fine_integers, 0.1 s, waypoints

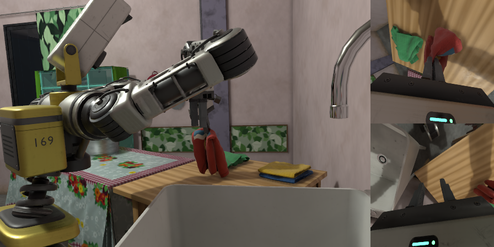R 333 -217 292, 0 -1 -100, 28 96 -1, 39. L 636 30 212, 32 2 -95, -94 -5 -32, 4. Base. Camera -309 -838 400, 68 72 -12, 72 -69 -5
33279,-21661,29153,-4495,-31060,152,3862,63631,2958,21249,-20931,19822,-3259,374,0,0,0

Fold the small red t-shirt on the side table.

33282,-21645,29184,-4556,-31099,183,3862,62589,2900,20550,-20827,19931,-3271,83,-67,1,-3
